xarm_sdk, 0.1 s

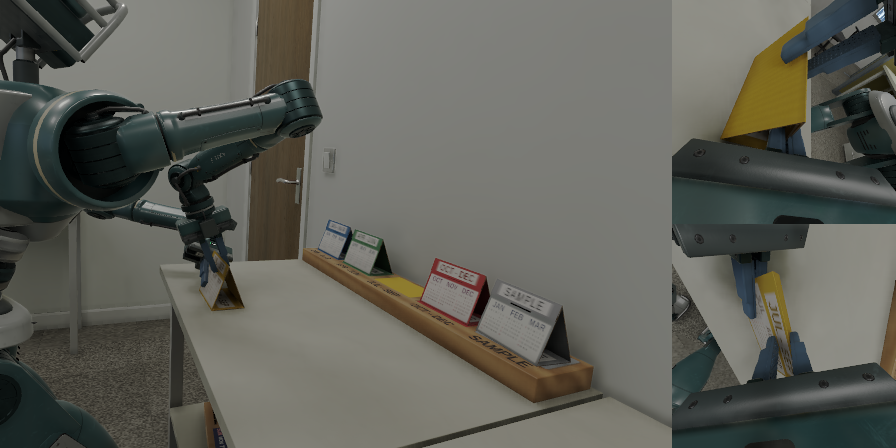R 352 -134 83, 32 -16 -94, 83 -43 35, 18. L 358 -86 31, -55 -67 -50, -83 43 35, 1. Base. Camera -307 -921 340, 80 58 -15, 59 -80 7
right.set_servo_cartesian([352.4, -134.3, 82.8, 159.2, -0.3, 62.9])
right.set_gripper_position(137)
left.set_servo_cartesian([357.9, -85.5, 30.9, 144.9, -52.5, -88.1])
left.set_gripper_position(5)
base.move(0.0, 0.0, 0.0)

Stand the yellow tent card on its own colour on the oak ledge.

right.set_servo_cartesian([352.4, -134.3, 81.8, 159.3, -0.3, 62.9])
right.set_gripper_position(107)
left.set_servo_cartesian([358.5, -86.4, 30.9, 144.9, -52.5, -88.1])
left.set_gripper_position(98)
base.move(0.1, 0.1, 0.0)
